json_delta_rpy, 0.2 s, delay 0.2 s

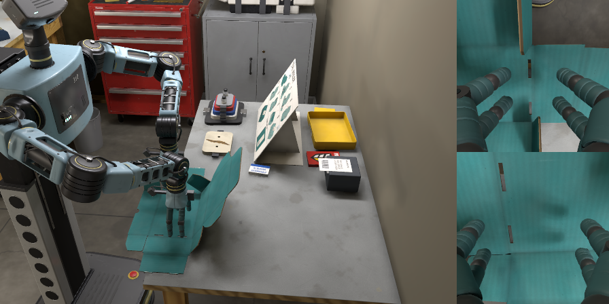R 461 -85 844, 0 0 -100, -9 100 0, 101, tips 19 -59 131, 19 58 131, -19 58 131, -19 -59 131. L 380 93 856, -1 0 -100, -10 99 0, 47, tips 19 32 130, 19 -31 131, -19 -31 131, -19 31 131. Base. Camera 824 -1050 1826, -17 80 -58, 98 20 -1

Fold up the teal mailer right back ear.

{"right": {"position": {"x": 9.5, "y": -36.9, "z": 7.6}}, "left": {"position": {"x": 22.0, "y": -19.8, "z": -8.7}, "grip": 0.50}}
